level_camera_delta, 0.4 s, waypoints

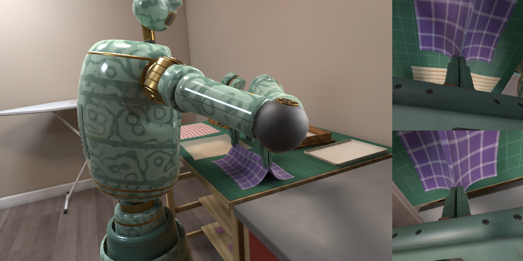R 181 318 748, 0 100 -1, 96 0 29, 2. L 116 319 958, -1 100 -1, -96 -1 -28, 2. Base. Camera 1164, -2 26 96, 100 8 0

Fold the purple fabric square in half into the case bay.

R508451505500500500498 L508451504500500500498 B500500500
